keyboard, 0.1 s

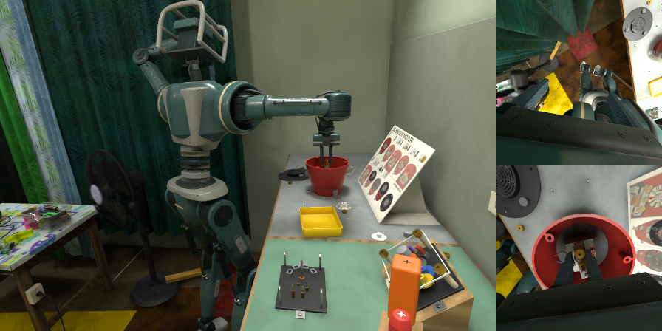R 316 400 1241, 0 100 0, 98 0 -21, 22. L -213 18 1500, 0 100 0, 69 0 -73, 110. Base. Camera 541, -2 30 95, 100 8 0

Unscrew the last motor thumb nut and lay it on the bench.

R> d5 w2 x1
